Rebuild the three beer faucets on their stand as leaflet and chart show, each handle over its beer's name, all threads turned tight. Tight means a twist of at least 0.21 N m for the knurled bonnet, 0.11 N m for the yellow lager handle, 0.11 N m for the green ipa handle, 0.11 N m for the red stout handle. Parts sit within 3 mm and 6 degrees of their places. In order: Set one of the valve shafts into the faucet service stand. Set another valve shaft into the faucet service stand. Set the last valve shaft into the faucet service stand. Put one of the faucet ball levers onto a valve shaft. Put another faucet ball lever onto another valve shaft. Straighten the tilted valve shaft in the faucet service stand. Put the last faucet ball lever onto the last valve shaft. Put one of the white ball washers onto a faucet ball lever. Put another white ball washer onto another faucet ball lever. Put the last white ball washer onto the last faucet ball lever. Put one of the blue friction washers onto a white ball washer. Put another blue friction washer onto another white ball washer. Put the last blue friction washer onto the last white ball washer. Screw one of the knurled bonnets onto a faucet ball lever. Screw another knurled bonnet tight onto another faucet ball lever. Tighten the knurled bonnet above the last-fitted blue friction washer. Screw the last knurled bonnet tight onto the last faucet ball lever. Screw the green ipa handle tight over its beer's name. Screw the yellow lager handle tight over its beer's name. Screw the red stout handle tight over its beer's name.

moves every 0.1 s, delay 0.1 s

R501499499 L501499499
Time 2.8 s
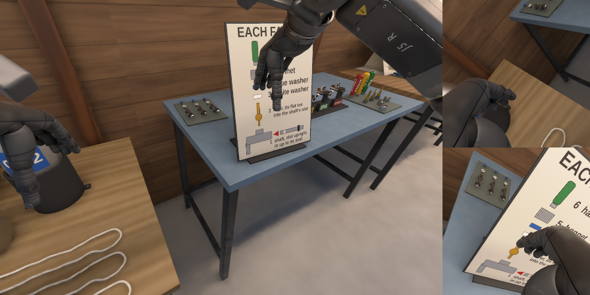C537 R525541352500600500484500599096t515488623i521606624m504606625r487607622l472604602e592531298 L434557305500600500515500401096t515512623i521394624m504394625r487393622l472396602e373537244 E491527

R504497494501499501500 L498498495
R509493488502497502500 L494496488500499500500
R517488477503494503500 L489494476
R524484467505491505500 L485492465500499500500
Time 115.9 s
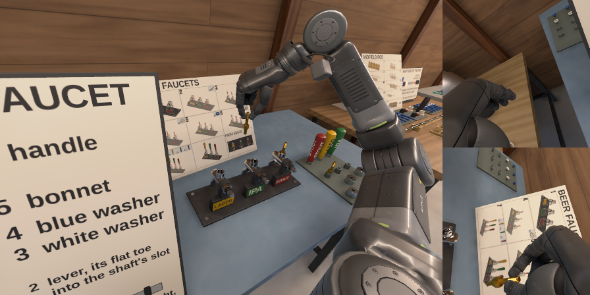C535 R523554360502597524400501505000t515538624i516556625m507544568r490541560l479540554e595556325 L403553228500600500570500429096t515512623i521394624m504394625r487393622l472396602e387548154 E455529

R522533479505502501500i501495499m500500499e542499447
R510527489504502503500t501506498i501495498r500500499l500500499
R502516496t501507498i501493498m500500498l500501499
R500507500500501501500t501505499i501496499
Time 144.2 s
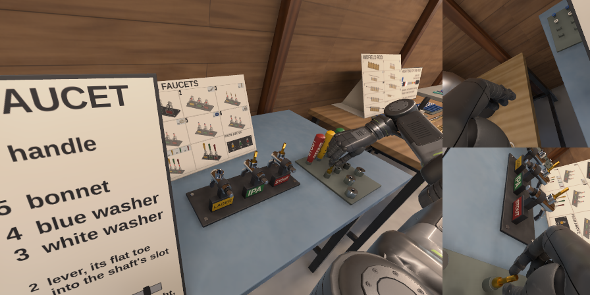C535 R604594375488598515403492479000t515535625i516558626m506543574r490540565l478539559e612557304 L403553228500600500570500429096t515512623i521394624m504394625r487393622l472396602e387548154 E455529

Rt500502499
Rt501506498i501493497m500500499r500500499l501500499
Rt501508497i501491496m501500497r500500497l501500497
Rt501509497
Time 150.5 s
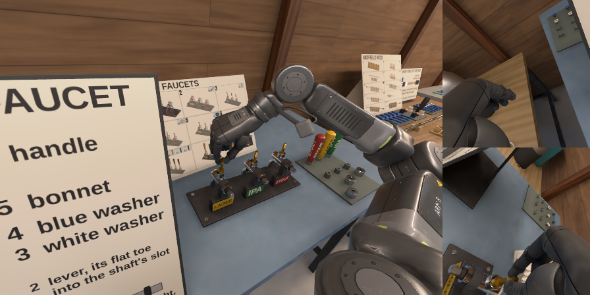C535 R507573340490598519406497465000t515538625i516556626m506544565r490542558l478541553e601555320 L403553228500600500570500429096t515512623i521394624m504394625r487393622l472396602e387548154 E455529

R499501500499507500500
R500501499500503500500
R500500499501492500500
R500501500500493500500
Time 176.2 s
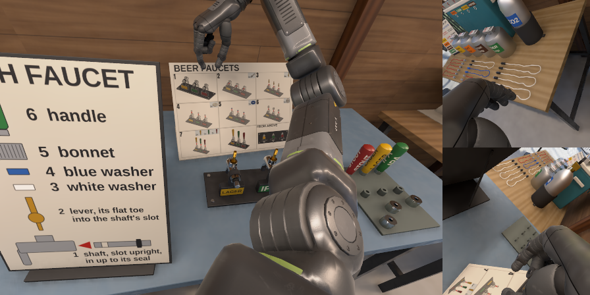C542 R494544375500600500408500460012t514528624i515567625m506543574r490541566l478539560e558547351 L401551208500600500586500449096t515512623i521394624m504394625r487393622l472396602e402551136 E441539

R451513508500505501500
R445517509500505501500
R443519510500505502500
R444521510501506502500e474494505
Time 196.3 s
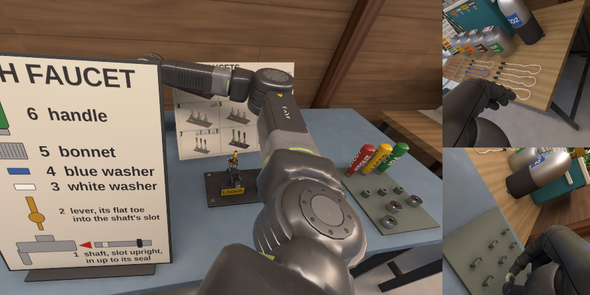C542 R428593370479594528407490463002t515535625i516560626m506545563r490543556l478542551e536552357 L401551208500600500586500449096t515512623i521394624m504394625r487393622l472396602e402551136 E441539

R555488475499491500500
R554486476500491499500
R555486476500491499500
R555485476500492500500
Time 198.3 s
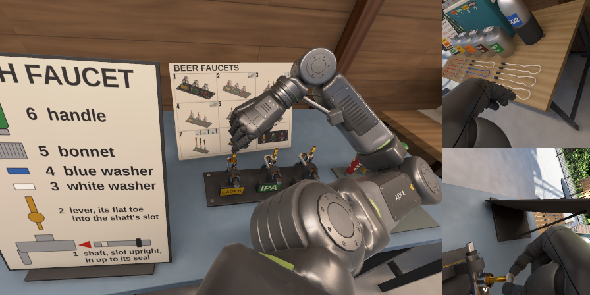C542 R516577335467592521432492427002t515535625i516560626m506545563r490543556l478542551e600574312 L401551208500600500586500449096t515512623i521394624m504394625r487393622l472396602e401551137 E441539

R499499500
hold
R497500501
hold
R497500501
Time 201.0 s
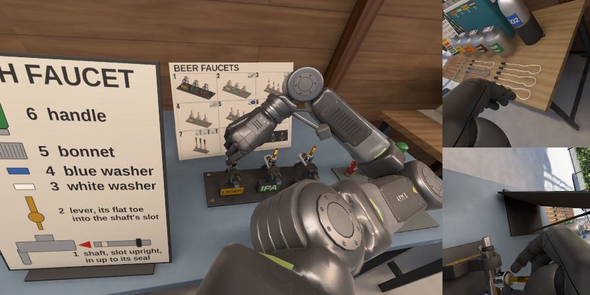C542 R515587335472593525432499427012t515528625i515566626m506545564r490541557l478541551e601575309 L401551208500600500586500449096t515512623i521394624m504394625r487393622l472396602e401551137 E441539

Rm500499505r500500503l501499506
Rr500500502
Rm500500502r500500502l501499504
Rr500500502l500500502
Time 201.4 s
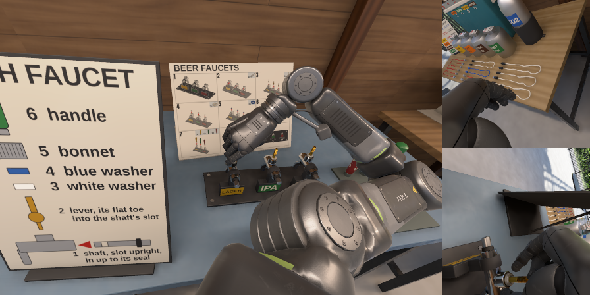C542 R515587335472593525432499427013t515527625i515567626m506544570r490540563l478539557e601575309 L401551208500600500586500449096t515512623i521394624m504394625r487393622l472396602e401551137 E441539

Rm500500502r500500502
Rm500500502r500500502
Rm500500502
Rm500500502
R499494501
R499484501
R498474501
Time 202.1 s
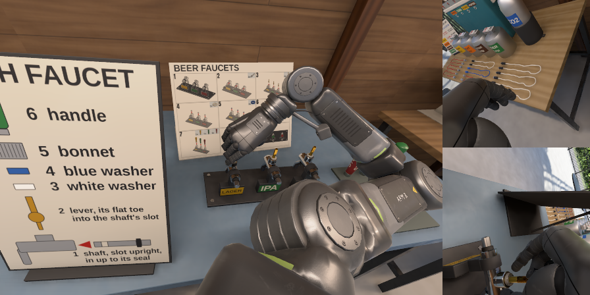C542 R515586335472593525432499427013t515527625i515567626m506543574r490540566l478539559e601575309 L401551208500600500586500449096t515512623i521394624m504394625r487393622l472396602e401551137 E441539

R497468501499502500500
R491471507498506501500
R480481517495512502500e490489521
R468497525493516504500e489491520
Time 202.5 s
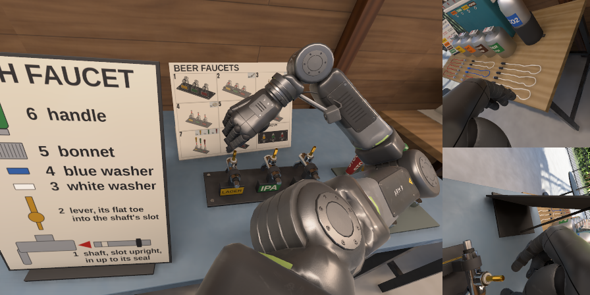C542 R514575336472593525430498429013t515527625i515567626m506543574r490540566l478539559e598571315 L401551208500600500586500449096t515512623i521394624m504394625r487393622l472396602e401551137 E441539

R460513528493518504500e490492517
R456523527493519504500
R453524525493519504500
R452522523493519504500
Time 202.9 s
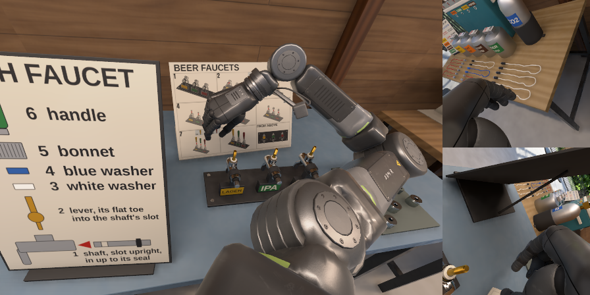C542 R500578346474594522415489448013t515527625i515567626m506543574r490540566l478539559e594567323 L401551208500600500586500449096t515512623i521394624m504394625r487393622l472396602e402551137 E441539

R451519521494520503500
R451516521495520501500
R450513522495520500500
R450510523496520500500
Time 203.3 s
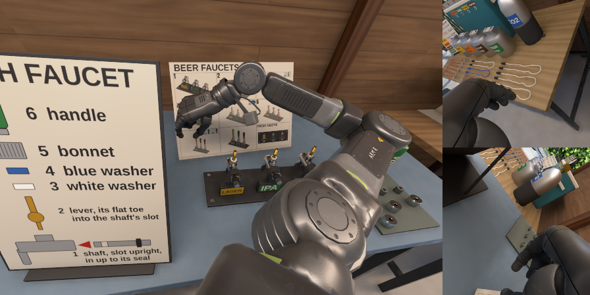C542 R481586354477595520405482473013t515527625i515567626m506543574r490540566l478539559e587561333 L401551208500600500586500449096t515512623i521394624m504394625r487393622l472396602e402551137 E441539

R451508523496520500500
R451506524497521499500
R451505525498521499500
R451504527499521498500
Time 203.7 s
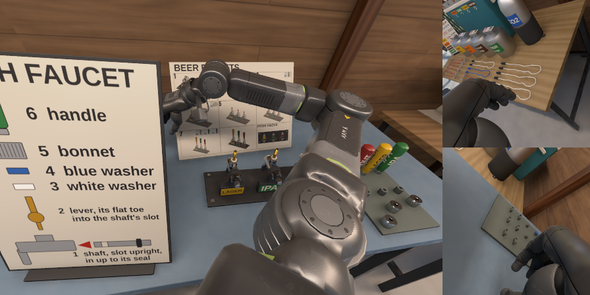C542 R462590363483597519402483501013t515527625i515567626m506543574r490540566l478539559e570556346 L401551208500600500586500449096t515512623i521394624m504394625r487393622l472396602e402551137 E441539

R452504529499521498500e445490523
R452503532499521498500e444490517
R453503535500521498500e440492514
R453507536500520497500e437496510
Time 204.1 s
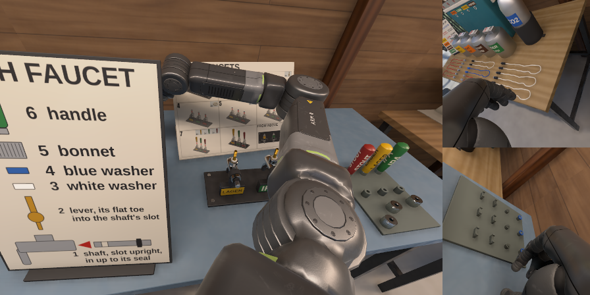C542 R443591375492598519405486529013t515527625i515567626m506543574r490540566l478539559e549553354 L401551208500600500586500449096t515512623i521394624m504394625r487393622l472396602e402551137 E441539

R455510538500520497500e437497505
R456511539501519498500e437498500
R460517539501519498500e439500495
R467522534501517498500
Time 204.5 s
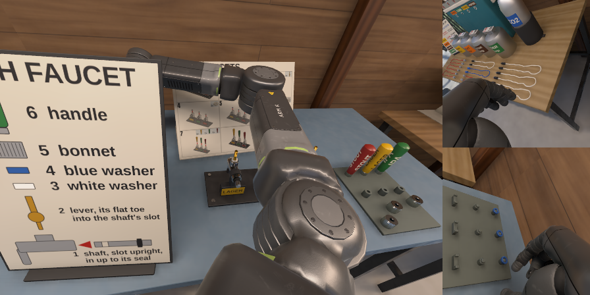C542 R425595389501598519416490553013t515527625i515567626m506543574r490540566l478539559e524551357 L401551208500600500586500449096t515512623i521394624m504394625r487393622l472396602e402551137 E441539

R477524525501514499500
R488521515501509500500
hold
hold
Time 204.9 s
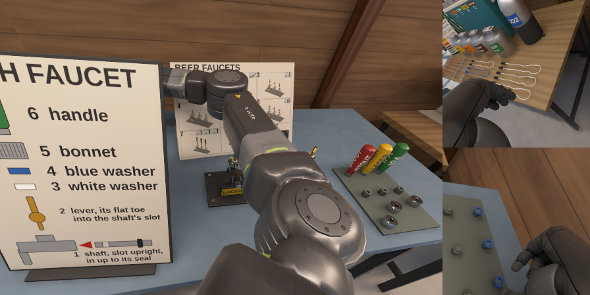C542 R415605400506598518427492568013t515527625i515567626m506543574r490540566l478539559e507554354 L401551208500600500586500449096t515512623i521394624m504394625r487393622l472396602e403551136 E441539

R502499500
hold
R500501500
R501505500
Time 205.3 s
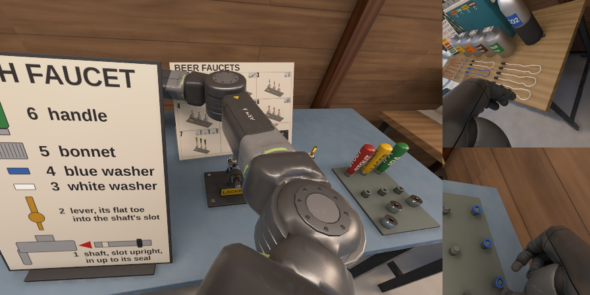C542 R415605400506598518428491569013t515527625i515567626m506543574r490540566l478539559e506555354 L401551208500600500586500449096t515512623i521394624m504394625r487393622l472396602e402551137 E441539

R502511500
R503514500
R501513499
R501507499
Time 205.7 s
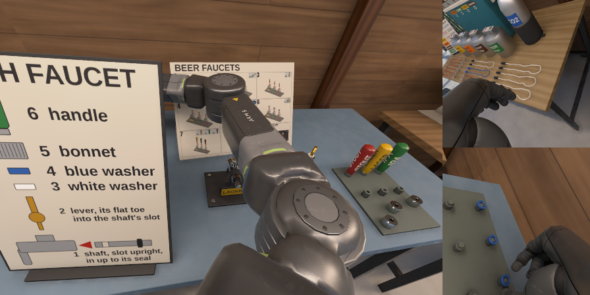C542 R415609400506598518428492569013t515527625i515567626m506543574r490540566l478539559e506556354 L401551208500600500586500449096t515512623i521394624m504394625r487393622l472396602e402551137 E441539

hold
hold
Rt500504500i501495500
Rt500506500i501493500
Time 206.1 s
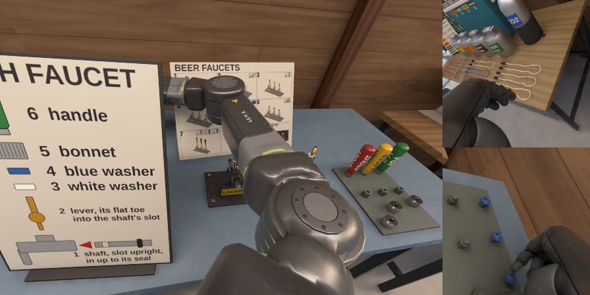C542 R415611400506598519428491569013t515527625i515567626m506543574r490540566l478539559e506557354 L401551208500600500586500449096t515512623i521394624m504394625r487393622l472396602e402551137 E441539

Rt500506500i501493500
Rt500506500i501493500
Rt500506499i500498499
Rt500502499i500495499
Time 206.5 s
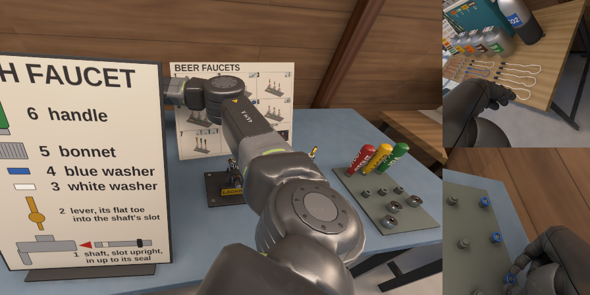C542 R415611400506598519428491569003t515534625i516561627m506543574r490540566l478539559e506557354 L401551208500600500586500449096t515512623i521394624m504394625r487393622l472396602e402551136 E441539

Rt500506498i501491497m500500499r500500499
Rt501510497i502487496m500500497r500500497l501500498
Rt501512496i503485495
R501499499m500500497r500500497l501501497
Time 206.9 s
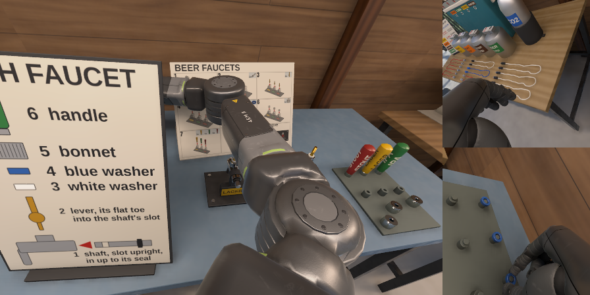C542 R415611400506598519428491569002t515534624i516559626m506543572r490540564l479539558e506557354 L401551208500600500586500449096t515512623i521394624m504394625r487393622l472396602e402551136 E441539

Rm500500497r500500497
Rm500500497r500500497l500500498
Ri501486495m500500497r500500497l500500498
hold
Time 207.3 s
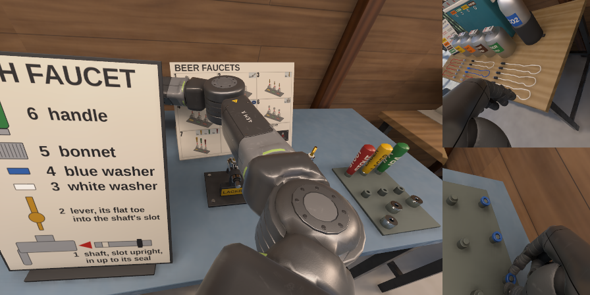C542 R415611400506598519428491569001t515535624i517559626m507543569r490540561l479540555e506557354 L401551208500600500586500449096t515512623i521394624m504394625r487393622l472396602e402551136 E441539

Rm500500497r500501497l500501498
R501497499
R501490499m500500497r500501498l500501498
R502480499500499500500
